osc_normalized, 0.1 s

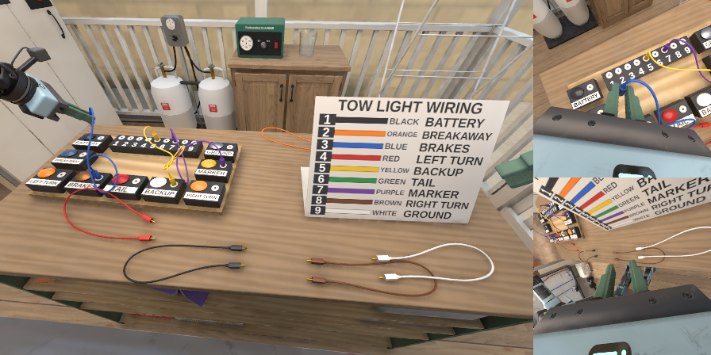R 423 -342 1120, 10 58 -81, 3 -82 -58, 26. L 646 537 1040, 54 -22 -82, -59 -79 -17, 12. Base. Head 5 47. Camera 176 7 1347, 68 6 -73, 8 -100 0

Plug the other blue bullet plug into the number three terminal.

[0.000, 0.000, 0.000, 0.000, 0.000, 0.000, 0.54, 0.111, -0.082, -0.092, -0.144, -0.085, 0.017, 1.00, 0.000, 0.000, 0.000, 0.000, 0.000]
